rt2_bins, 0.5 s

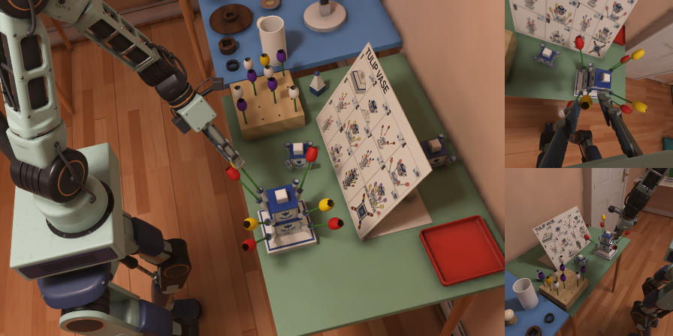R 371 89 197, 38 -34 -86, 33 -82 47, 43. Base. Camera 407 -663 1212, 0 57 -82, 97 -19 -13

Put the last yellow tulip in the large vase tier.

0 131 196 161 144 139 144 185 128 128 128
